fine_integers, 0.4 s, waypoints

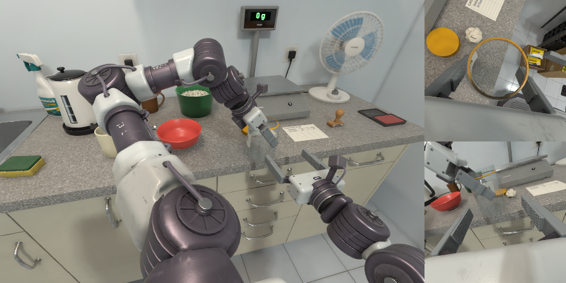R 369 442 82, 0 100 -7, 100 0 0, 104. L 351 556 89, 61 9 -79, 15 -99 0, 95. Camera 73 89 433, 18 79 -58, 97 -23 0
36906,44154,8233,-12599,-12568,-11768,10399,35073,55551,8869,-29189,-2132,-10066,9479

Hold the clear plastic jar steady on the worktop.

36786,47607,7889,-12592,-12580,-11774,10400,37071,50789,8079,-29351,-1488,-10203,8898
